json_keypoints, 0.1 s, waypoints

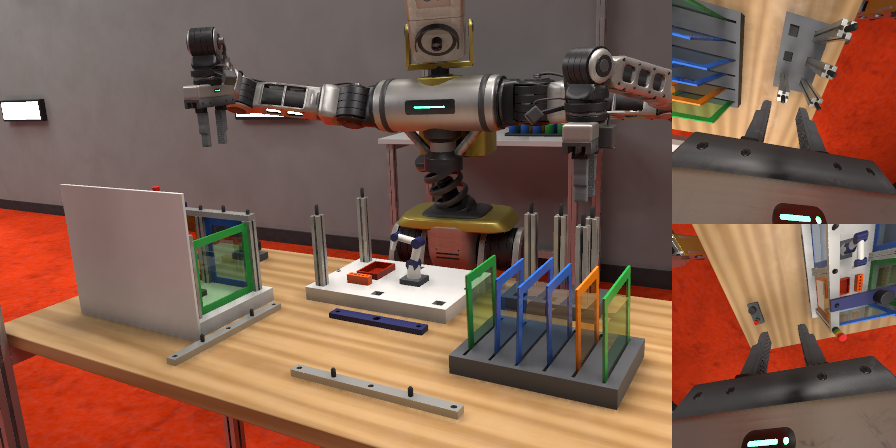R 379 -401 315, 0 0 -100, 100 -9 0, 39. L 370 378 224, 0 0 -100, -100 8 0, 36. Base. Camera 1548 579 477, -84 -49 -24, -49 87 -7
{"right": {"points": [379.3, -400.7, 435.1, 350.1, -398.1, 315.0, 408.9, -403.2, 315.1]}, "left": {"points": [370.1, 378.6, 344.1, 342.0, 380.5, 224.2, 397.6, 375.9, 224.1]}, "base": [0.0, 0.0, 0.000]}

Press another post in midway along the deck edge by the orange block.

{"right": {"points": [379.9, -398.9, 435.2, 350.6, -397.4, 315.1, 409.4, -402.1, 315.2]}, "left": {"points": [371.3, 378.4, 315.6, 343.5, 379.2, 195.6, 399.0, 374.5, 195.6]}, "base": [0.2, 0.0, 0.000]}
